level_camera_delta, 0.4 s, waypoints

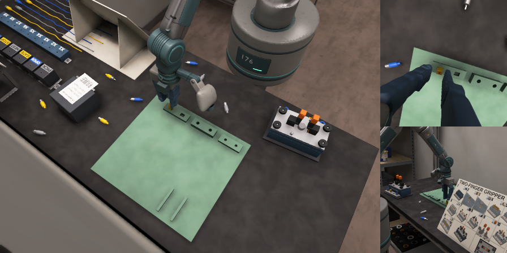R -69 745 512, -1 100 -1, 84 0 -55, 27. Base. Camera 810, -1 87 49, 100 1 0

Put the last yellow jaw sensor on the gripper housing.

R498527504500502500494
